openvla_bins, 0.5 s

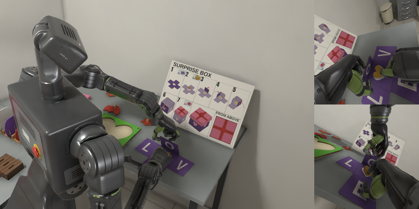R -4 244 1423, -4 41 91, 47 -79 38, 14, tips 17 27 106, 17 67 108, 7 43 74, -10 40 66, -21 39 60. L 31 161 1454, -18 82 55, -97 -6 -23, 22, tips 17 -21 106, 17 -72 107, 6 -43 75, -10 -40 66, -21 -39 59. Base. Camera 1040, 5 -81 -58

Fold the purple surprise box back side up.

128 128 128 128 128 128 39 128 128 128 128 128 128 128 128 128 128 128 128 128 128 128 118 144 123 128 128 128 59 128 128 128 128 127 128 128 128 128 128 128 128 128 128 128 128 128 128
